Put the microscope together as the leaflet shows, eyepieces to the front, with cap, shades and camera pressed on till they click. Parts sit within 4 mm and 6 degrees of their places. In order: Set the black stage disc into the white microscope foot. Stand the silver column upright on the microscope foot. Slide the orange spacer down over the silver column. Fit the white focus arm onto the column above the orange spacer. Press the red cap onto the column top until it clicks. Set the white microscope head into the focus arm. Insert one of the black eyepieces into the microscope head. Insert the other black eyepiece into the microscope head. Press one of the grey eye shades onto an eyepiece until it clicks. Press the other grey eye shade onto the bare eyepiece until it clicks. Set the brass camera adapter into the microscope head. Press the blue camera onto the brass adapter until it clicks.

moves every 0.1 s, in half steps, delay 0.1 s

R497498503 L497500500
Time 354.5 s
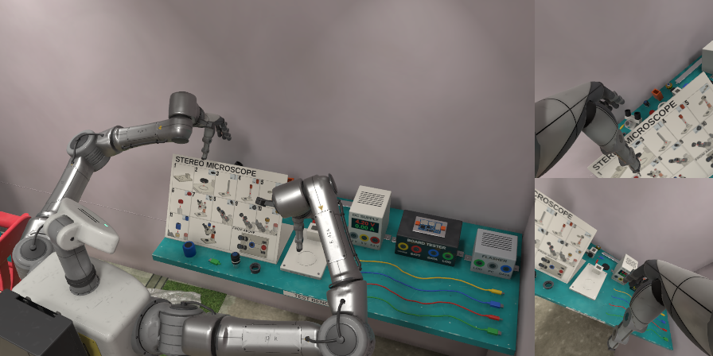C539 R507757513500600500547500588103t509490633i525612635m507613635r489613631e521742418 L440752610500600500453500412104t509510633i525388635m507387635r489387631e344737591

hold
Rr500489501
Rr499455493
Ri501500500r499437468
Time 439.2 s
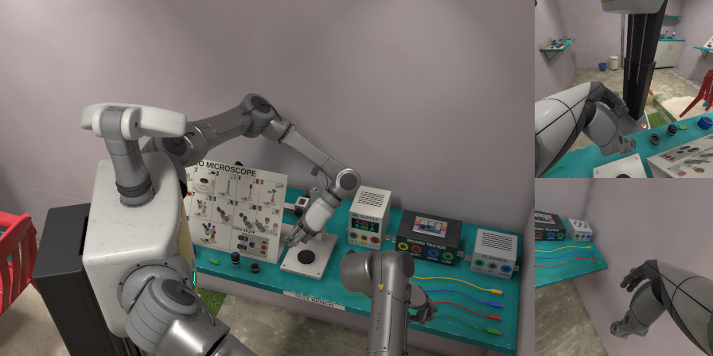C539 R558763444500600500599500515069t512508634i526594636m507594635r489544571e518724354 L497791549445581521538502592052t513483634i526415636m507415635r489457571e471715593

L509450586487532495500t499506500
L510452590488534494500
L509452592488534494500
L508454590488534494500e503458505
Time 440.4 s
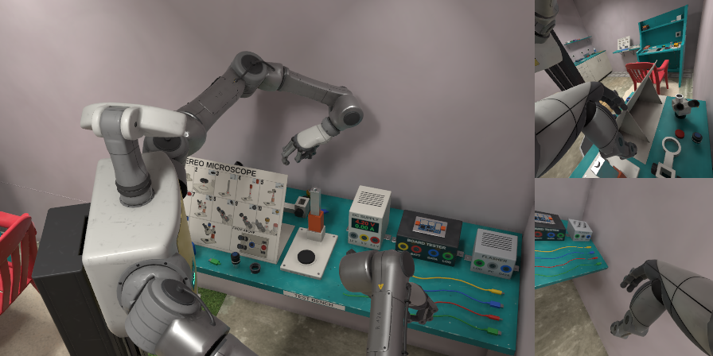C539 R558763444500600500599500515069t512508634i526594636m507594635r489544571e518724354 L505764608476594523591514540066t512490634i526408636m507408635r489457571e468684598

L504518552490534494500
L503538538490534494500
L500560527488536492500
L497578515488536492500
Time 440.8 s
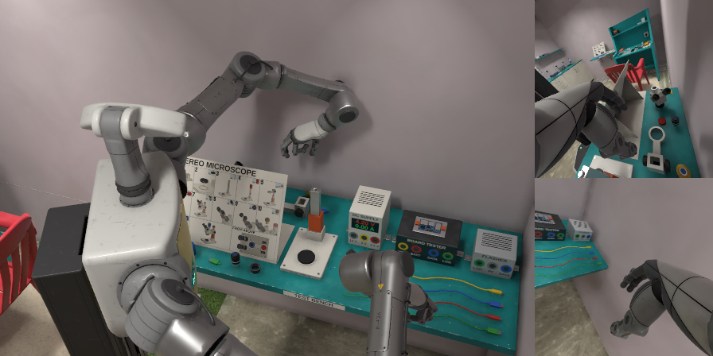C539 R558763444500600500599500515069t512508634i526594636m507594635r489544571e518724354 L506770619486597519598512514066t512490634i526408636m507408635r489457571e467684598

L497590507488534492500
L496598501488534492500
L496600501488534492500
L496600501488534492500
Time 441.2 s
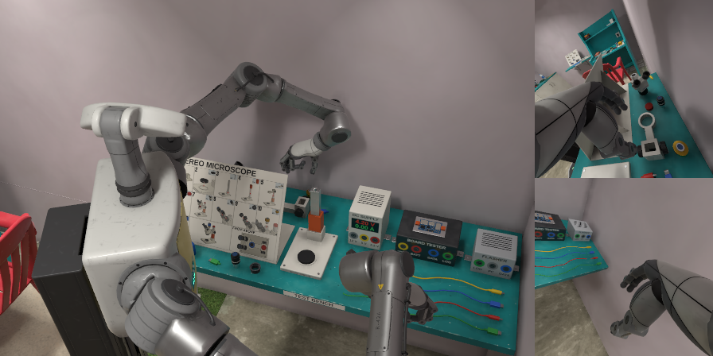C539 R558763444500600500599500515069t512508634i526594636m507594635r489544571e518724354 L506791621494599512599507487066t512490634i526408636m507408635r489457571e467692599

L496594499488530492500
L496586499490526494500
L498568498495518495500
L498546498497508497500
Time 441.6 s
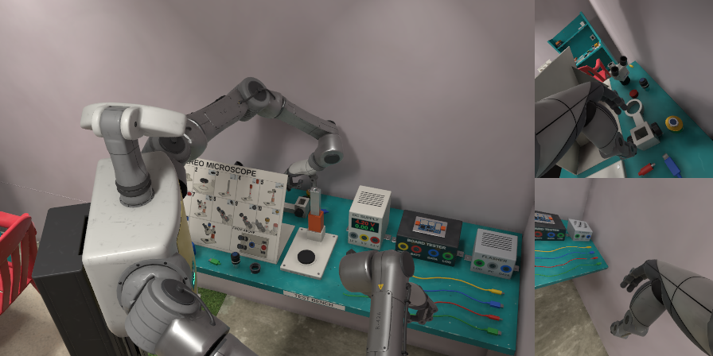C539 R558763444500600500599500515069t512508634i526594636m507594635r489544571e518724354 L506811621500600504594502466066t512490634i526408636m507408635r489457571e468703597

L498530498
L500520498
L499512496
L497506497
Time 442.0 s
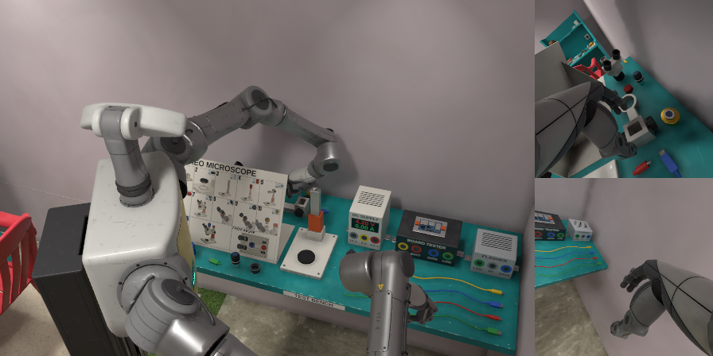C539 R558763444500600500599500515069t512508634i526594636m507594635r489544571e518724354 L507818621501600503593500464066t512490634i526408636m507408635r489457571e469709595

hold
hold
hold
L500510498t501496500i500503500m499504500
L502526498502500500500t501494500i500504500m499505500
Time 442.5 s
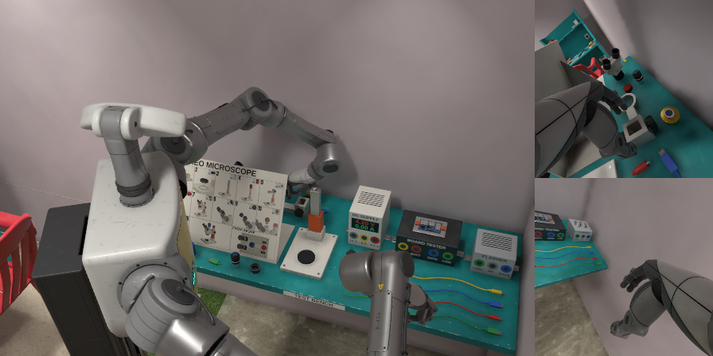C539 R558763444500600500599500515069t512508634i526594636m507594635r489544571e518724354 L506819621501600503593500464066t512490634i526408636m507408635r489457571e469710595

L502534498t501494500i500504500m500505500
L500534498t501495500i500505500m500505500
L497528497t501496500i500505500m500505500
L497518497i500505500m500505500
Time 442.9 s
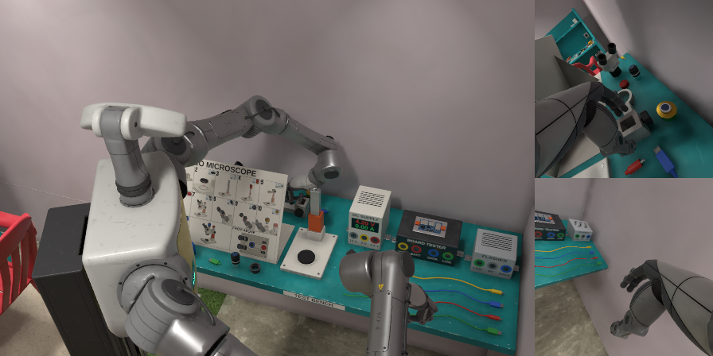C539 R558763444500600500599500515069t512508634i526594636m507594635r489544571e518724354 L507826621501600503593500464055t513484634i526412636m507413635r489457571e472716592

L497508497t501497500i500505500m500505500
Lt501497500i500506500m500505500
Lt501496500i500506500m500505500
Lt501496500i500506500m500505500
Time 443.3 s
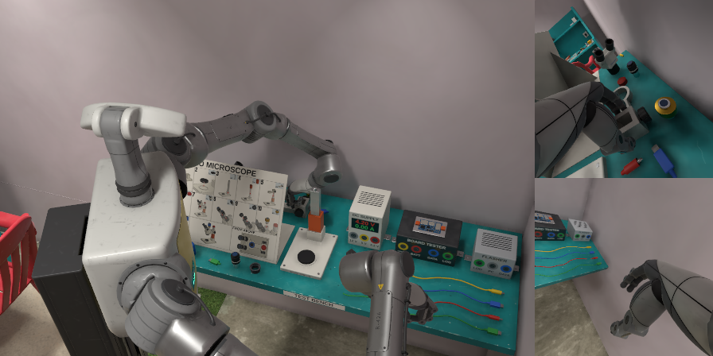C539 R558763444500600500599500515069t512508634i526594636m507594635r489544571e518724354 L507829621501600504593500464045t514480634i526419636m507420635r489457571e472719591

Li500501500m500501500
Lt501496501m500499500
Lt501490498i499506498m500505498r500500499
Lt503470491i498518495m500516494r500500497
Lt505454479i497528491m499525489
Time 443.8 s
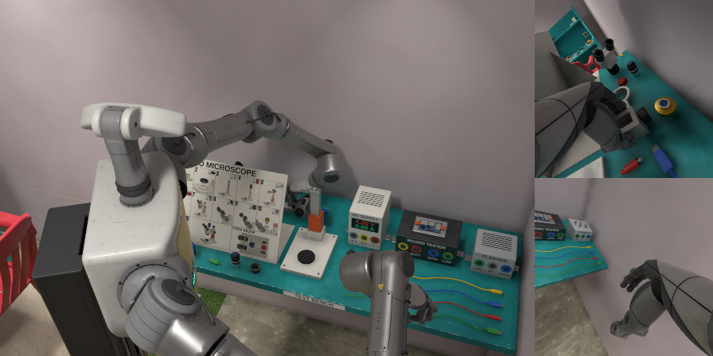C539 R558763444500600500599500515069t512508634i526594636m507594635r489544571e518724354 L507829621501600504593500464037t514476634i526423635m507422635r489457571e472719591

Lt506450476i497529490m499526489r500500497
Lt506450475i496530489m498527488r500500497
Lt506450475r500500497
Lt506450475r500500497
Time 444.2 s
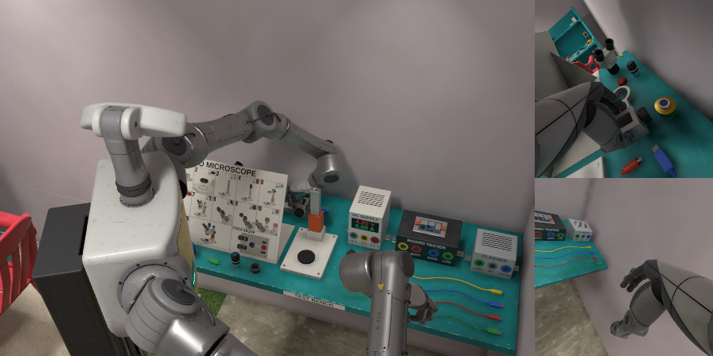C539 R558763444500600500599500515069t512508634i526594636m507594635r489544571e518724354 L507829621501600504593500464034t515474634i525424635m506424635r489457567e472719591

Lt506450475m501526489r500499497
L498496498t506450475r500499497
Lt506450475r500499497
L500492498t506450475
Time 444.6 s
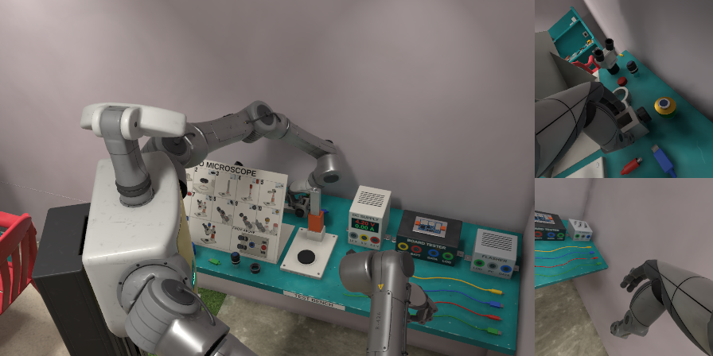C539 R558763444500600500599500515069t512508634i526594636m507594635r489544571e518724354 L507829621501600504593500464034t515474634i523424635m506424635r489456563e472719591

L500476498t505450475r500499498
L497456497t505450475
L497438497502498500500t505450475r500498499
L497426497502494500500t505450475
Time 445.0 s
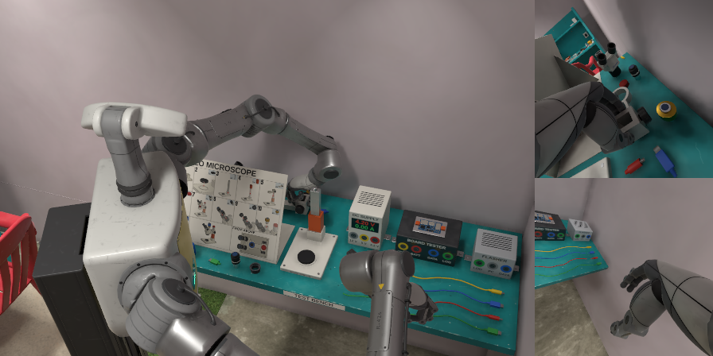C539 R558763444500600500599500515069t512508634i526594636m507594635r489544571e518724354 L507824621502600504594500465034t515474634i523424635m506424635r489455561e471715593

L499412496500490500500t505450475
L499400494498488500500t505450475
L499394494500486502500t505450475
L497390495500484502500t504450475
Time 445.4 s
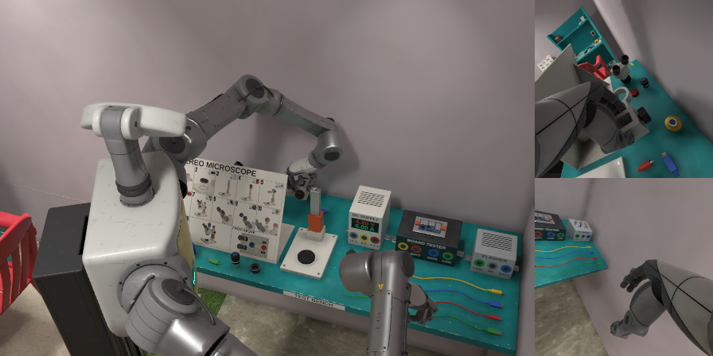C539 R558763444500600500599500515069t512508634i526594636m507594635r489544571e518724354 L507805620502600504596499472034t515474634i523424635m506424635r489453560e467702598

L499390494498484502500t504450475
L499392494498484502500t504450475i499530490
L499392494500486500500t504450475
L499392494500486500500t504450475m499527488
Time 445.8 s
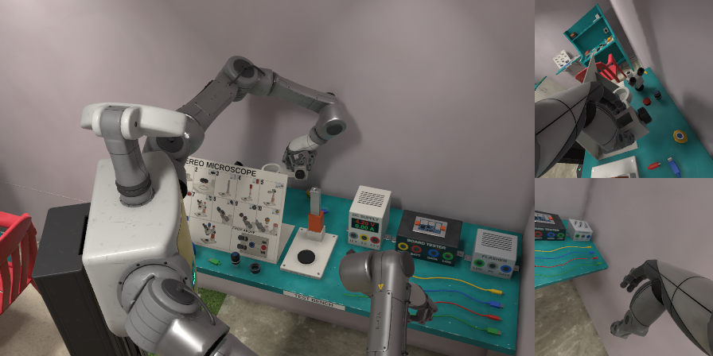C539 R558763444500600500599500515069t512508634i526594636m507594635r489544571e518724354 L507782620501600504599499483034t515474634i526424635m507424635r489453560e461689601

L498392492500482502500t504450475i496529490
L501394487500478502500t504450475
L503404479500474502500t504450475e505466495
L507418470500470502500t504450475
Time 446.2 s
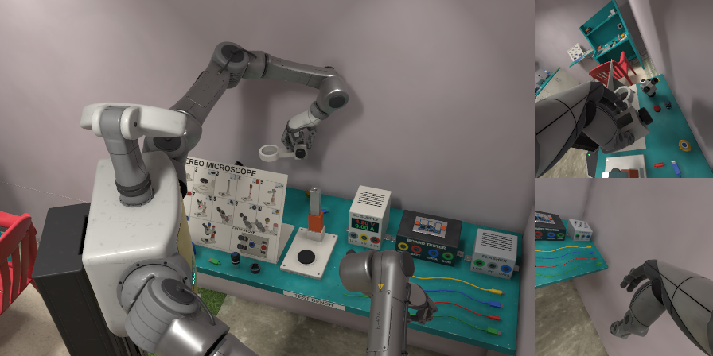C539 R558763444500600500599500515069t512508634i526594636m507594635r489544571e518724354 L507759618501600505600499497034t514474634i528425636m506424635r489453560e456678603

L510440463500466500500t504450475
L511464459500464500500t504450475
L511484457498464502500t504449475
L513494456498464500500t504449475
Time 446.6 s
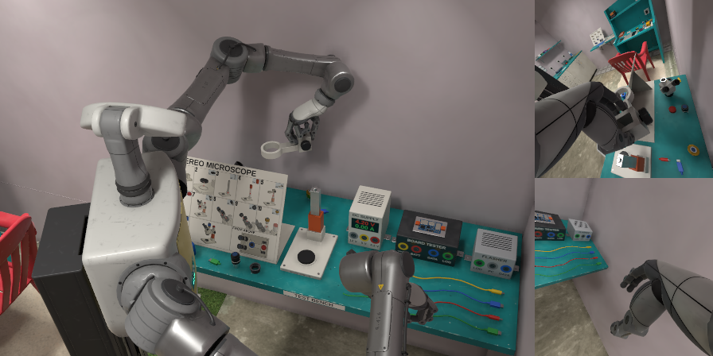C539 R558763444500600500599500515069t512508634i526594636m507594635r489544571e518724354 L510749610500600505597499523034t514475634i528425636m506424635r489453560e456674602

L512498454500464500500t504449475
L510498455500466500500t504449474
L510500455500466500500t504449474
L511502457500466500500t504449474
